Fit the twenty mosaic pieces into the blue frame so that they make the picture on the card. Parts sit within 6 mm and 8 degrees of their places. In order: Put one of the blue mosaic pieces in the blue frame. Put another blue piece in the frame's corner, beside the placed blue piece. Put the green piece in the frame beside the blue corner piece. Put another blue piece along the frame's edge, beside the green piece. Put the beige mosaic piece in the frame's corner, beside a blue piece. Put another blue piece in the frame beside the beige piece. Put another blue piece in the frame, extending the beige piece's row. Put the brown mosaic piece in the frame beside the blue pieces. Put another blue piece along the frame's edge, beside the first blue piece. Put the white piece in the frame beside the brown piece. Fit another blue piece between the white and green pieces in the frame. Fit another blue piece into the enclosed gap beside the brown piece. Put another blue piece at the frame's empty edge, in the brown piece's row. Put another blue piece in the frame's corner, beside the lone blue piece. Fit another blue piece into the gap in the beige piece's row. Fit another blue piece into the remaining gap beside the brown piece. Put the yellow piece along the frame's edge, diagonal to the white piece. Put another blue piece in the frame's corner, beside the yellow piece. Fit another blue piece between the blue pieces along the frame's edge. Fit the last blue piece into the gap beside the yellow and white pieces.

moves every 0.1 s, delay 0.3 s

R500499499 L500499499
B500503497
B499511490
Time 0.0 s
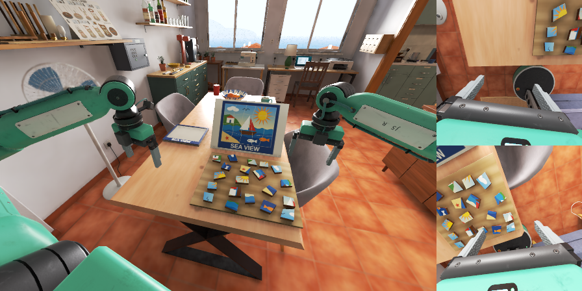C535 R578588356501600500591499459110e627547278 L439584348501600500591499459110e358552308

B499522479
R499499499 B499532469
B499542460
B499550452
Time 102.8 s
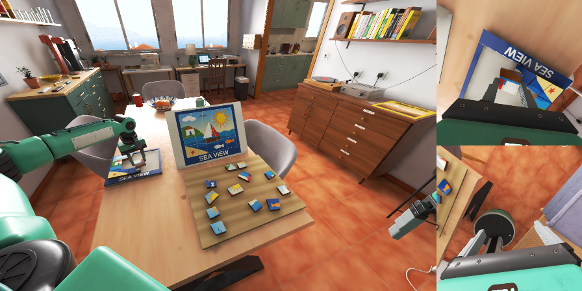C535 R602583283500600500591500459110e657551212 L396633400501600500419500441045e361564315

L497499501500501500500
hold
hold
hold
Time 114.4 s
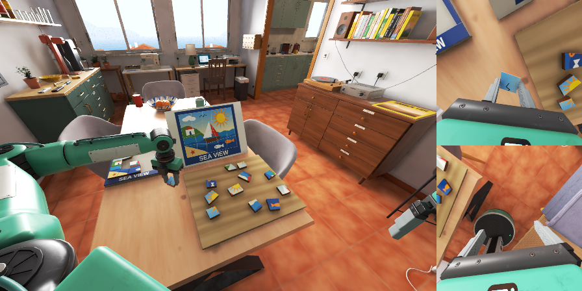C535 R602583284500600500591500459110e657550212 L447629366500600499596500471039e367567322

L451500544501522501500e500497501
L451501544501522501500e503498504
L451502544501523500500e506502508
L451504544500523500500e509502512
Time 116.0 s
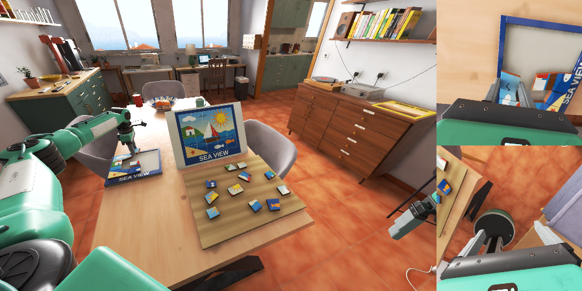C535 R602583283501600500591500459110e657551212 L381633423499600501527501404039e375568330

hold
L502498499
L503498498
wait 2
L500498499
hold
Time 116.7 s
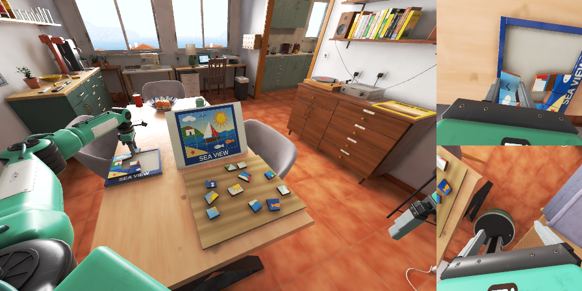C535 R602583283501600500591500459110e657551211 L382633423499600501527501404039e375568330

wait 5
L500500498500501501500
L500502498
L500503499
L500503499
L500503499
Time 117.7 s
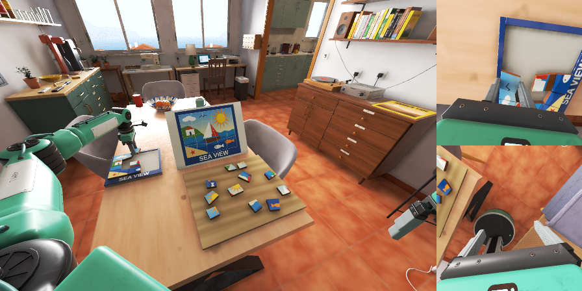C535 R602583283501600500591500459110e657551212 L382633423499600501527501404039e375568330

L500503499
L501503499
L501503498
L500503498
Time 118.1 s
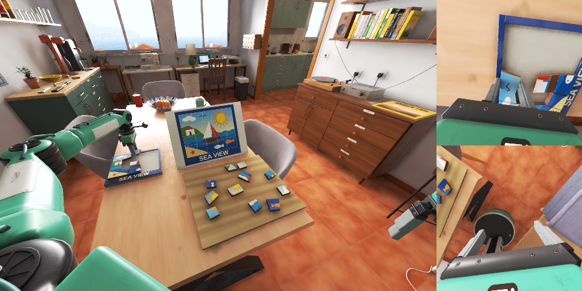C535 R602583283501600500591500459110e657551211 L382635423499600501527501404039e375569330

L500503499
L500503500
L500503500
L499503500
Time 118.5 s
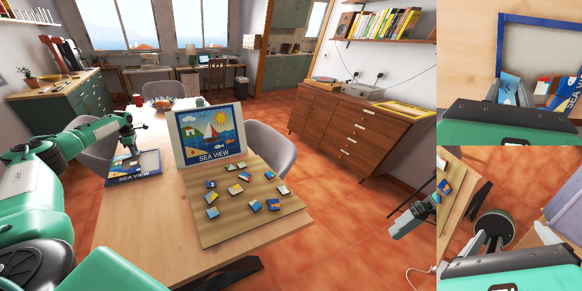C535 R602583283500600500591500459110e657551211 L382638423499600501527501404039e375570330

L500502499
L500498499
hold
hold
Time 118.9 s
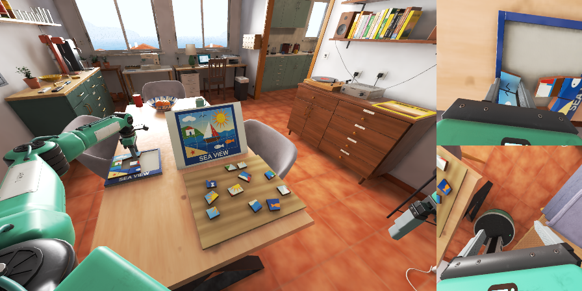C535 R602583283500600500591500459110e657551212 L382639424499600501526501404039e376570331

hold
hold
hold
L500499498500500500510
L500499498500500500507
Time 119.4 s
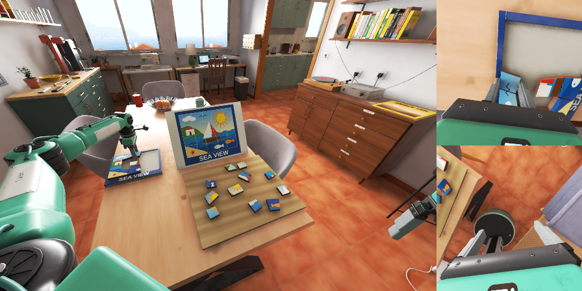C535 R602583283500600500591500459110e657551212 L382639424499600501527501404039e376570331

hold
hold
hold
hold
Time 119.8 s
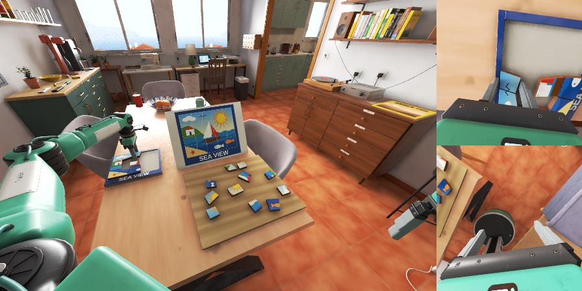C535 R602583283501600500591500459110e657551212 L382639423499600501527501404046e376570331

L501494499
L501489499500500500508
L501484497
L504481493500501500500
L514482482500505500500
L525486470500508501500
L536491459500511501500
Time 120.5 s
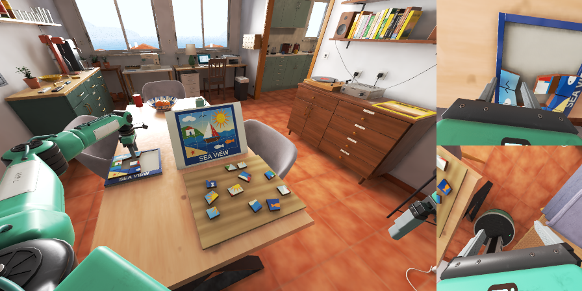C535 R602583283501600500591500459110e657551211 L382635423499600501526501404054e374569329

L544495453500513500500
L549498452499514499500
L551499454499514499500
L554500457499514500500
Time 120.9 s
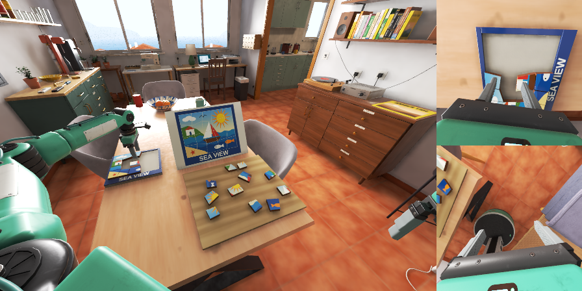C535 R602583283501600500591499459110e657551212 L392630412498600501516502401054e367567322

L556500459499515500500
L558500462499515500500e506500509
L559500465499514499500
L561499469499514499500
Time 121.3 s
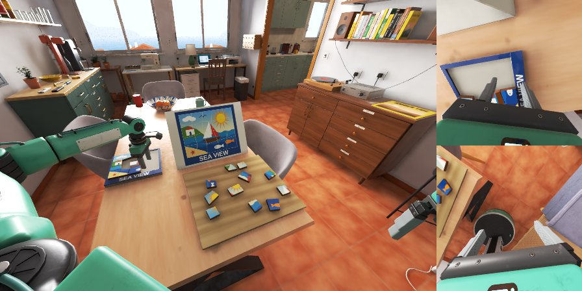C535 R602583284500600500591500459110e657551212 L417630391498600501493501400054e362566316

L562500471499514500500
L564500474500514500500
L564499477500514499500e533508533
L565499479500514499500e539508535
